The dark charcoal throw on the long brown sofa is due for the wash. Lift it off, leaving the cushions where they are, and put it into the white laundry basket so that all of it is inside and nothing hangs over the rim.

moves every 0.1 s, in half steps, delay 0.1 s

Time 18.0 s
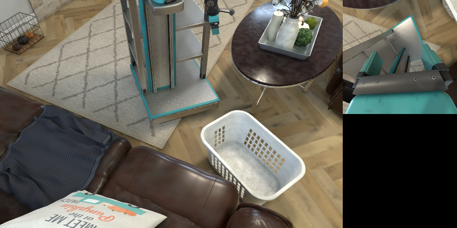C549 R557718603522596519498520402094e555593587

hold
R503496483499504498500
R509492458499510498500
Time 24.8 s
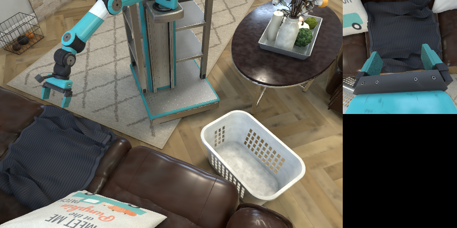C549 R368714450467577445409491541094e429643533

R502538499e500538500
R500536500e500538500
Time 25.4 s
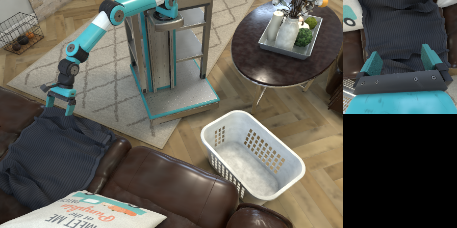C549 R368726450467577445409491541094e429656533

R501534502e500532500
R500532500e500534500
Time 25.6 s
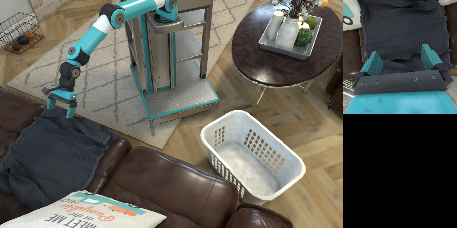C549 R368730450467577445409491541094e429659533

R500534500e500536500
R500538500e500538500
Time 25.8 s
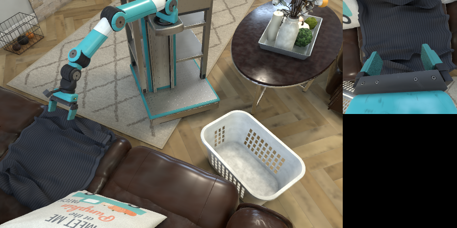C549 R368734450467577445409491541094e429663533

R500536500e500536500
R500532500e500532500
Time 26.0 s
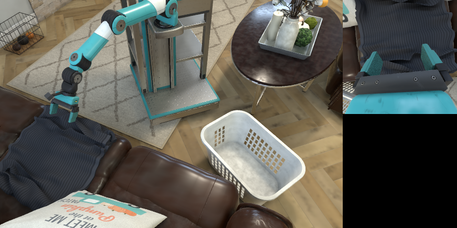C549 R368738450467577445409491541094e429667533

R500530500e500530500
R500528500e500530500
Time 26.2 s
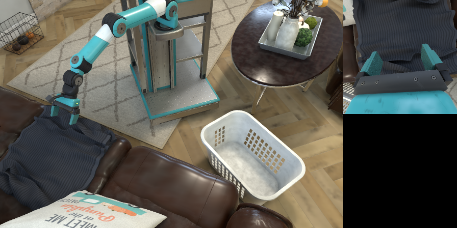C549 R368741450467577445409491541094e429671533

R500532500e501532502
R501534502e500534500
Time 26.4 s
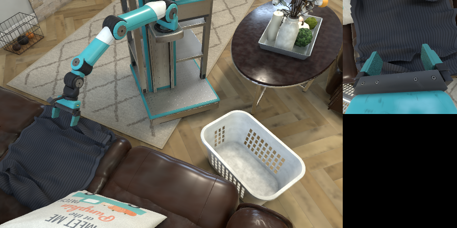C549 R368745450467577445409491541094e429674533

R500540500e501540502
R500540500e500542500
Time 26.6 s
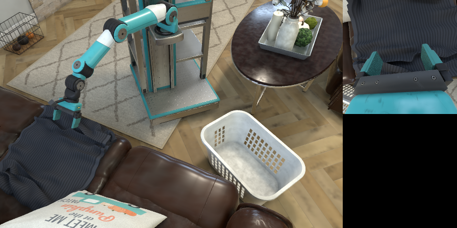C549 R368749450467577445409491541094e429679533

R500544500e500542500
R500536500e500536500
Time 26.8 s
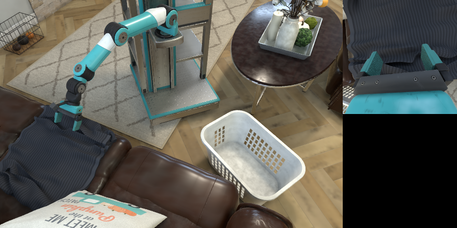C549 R368754450467577445409491541094e429683533

R500534500e500534500
R500532500e500534500
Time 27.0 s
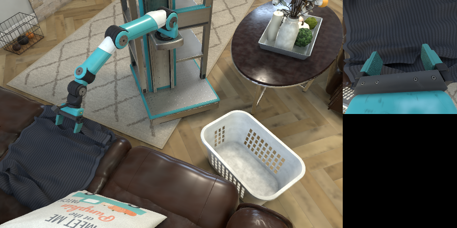C549 R368757450467577445409491541094e429687533

R500534500e500536500
R500532500e501534502
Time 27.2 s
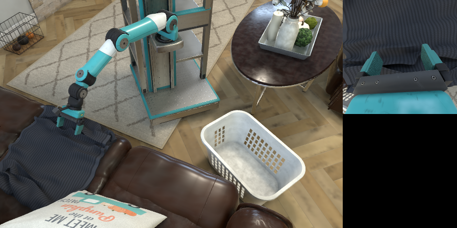C549 R368761450467577445409491541094e429691533

R500528500e501532502
R500522500e501524502
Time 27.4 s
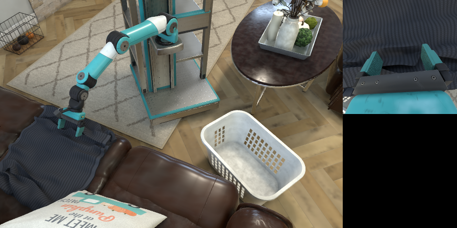C549 R368765450467577445409491541094e429695533

R500512500e499514503
hold
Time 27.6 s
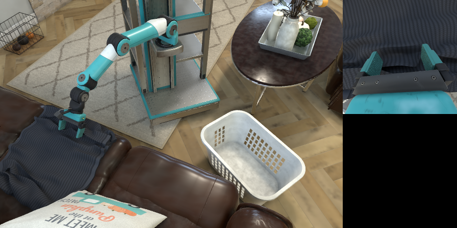C549 R368766450467577445409491541094e429696533

hold
hold
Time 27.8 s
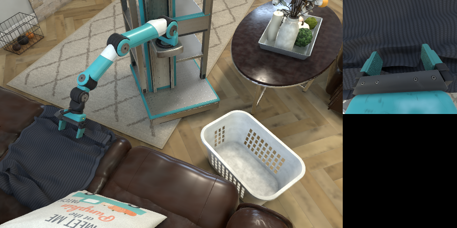C549 R368766450467577445409491541094e429696533

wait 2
R500502500
R500506500
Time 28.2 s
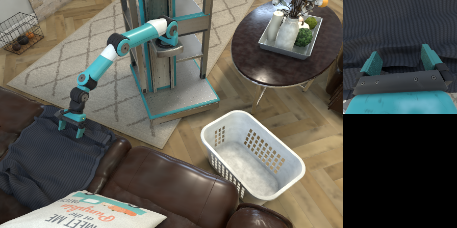C549 R368766450467577445409491541094e429696533

R500510500
R500512500
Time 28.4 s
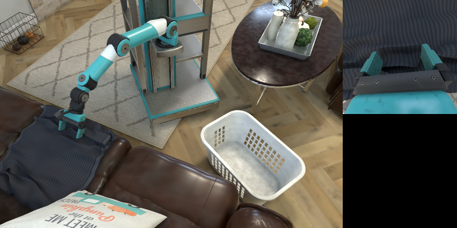C549 R368767450467577445409491541094e429697533

R501512502
R501512502
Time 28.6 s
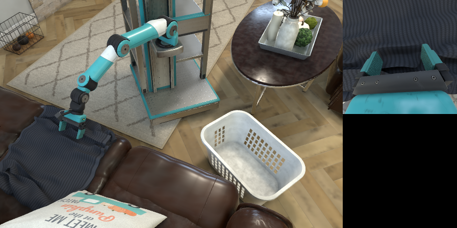C549 R368768450467577445409491541094e429698533

R500512500
R500512500
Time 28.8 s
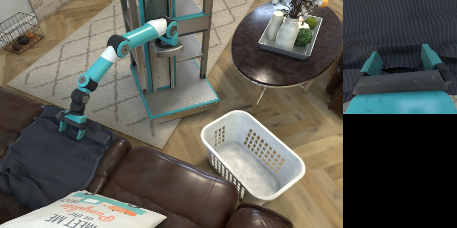C549 R368770451467577445409491541094e429699533

R500512500
R500512500
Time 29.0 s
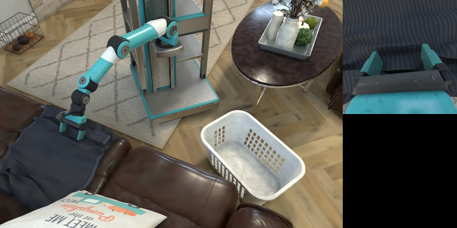C549 R368771451467577445409491541094e429700533

R500510500
R500510500
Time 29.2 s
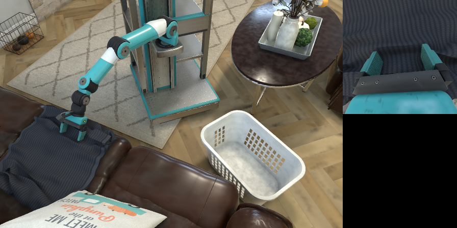C549 R368772450467577445409491541094e429701533

R500512500
R500514500
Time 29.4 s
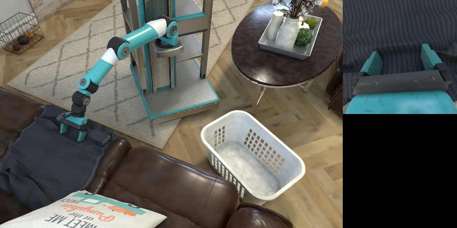C549 R368773450467577445409491541094e428701533

R500500500
hold
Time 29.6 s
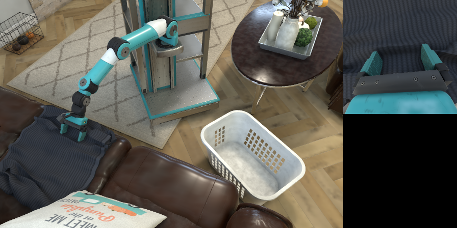C549 R368773450468577444409491541094e428701533

hold
hold
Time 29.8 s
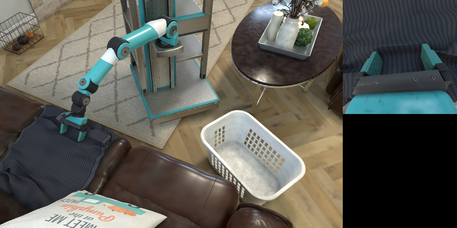C549 R368773450468577445409491541094e428701533

hold
hold
R500504500500500500466
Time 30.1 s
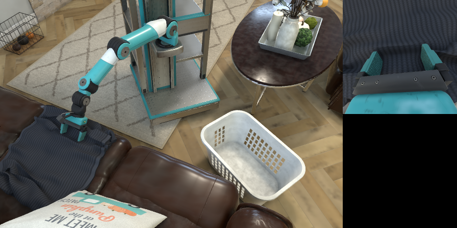C549 R368773450468577445409491541094e428701533

R500506500500500500490
R498506501500500500490
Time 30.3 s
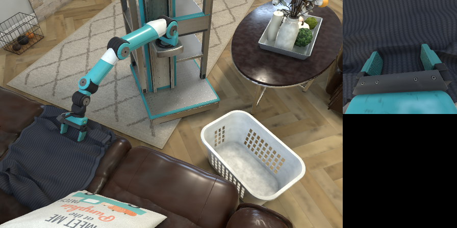C549 R368773450468577445409491541071e428702533

R498506501500500500490
R503508501500500500490
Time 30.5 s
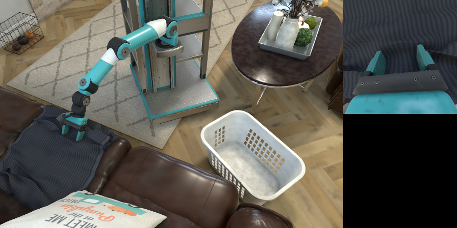C549 R368773450468577445409491541067e428702533

R501508502500500500490
R501508502500500500490
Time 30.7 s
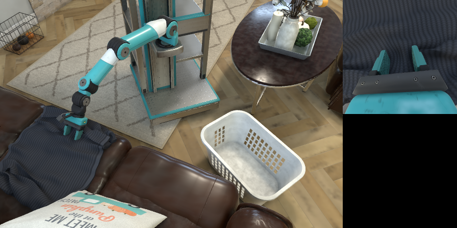C549 R368773451467576444409491541067e428702533

R500510500501500502490
R500508500503500501490
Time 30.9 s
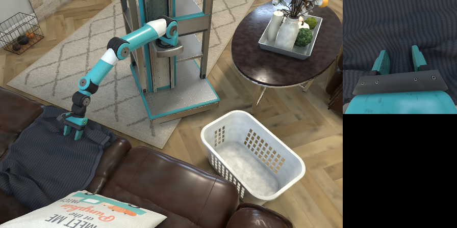C549 R368773451467576444409491541054e428702533

R502508499502500499490
R500508500500500500490
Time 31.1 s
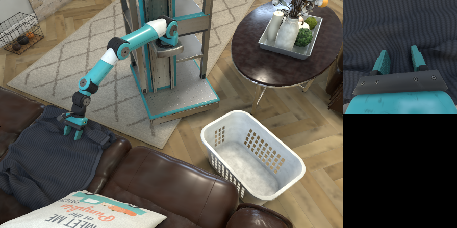C549 R368773450468577445409491541040e428702533

R501508502500500500490
R501508502502500499490
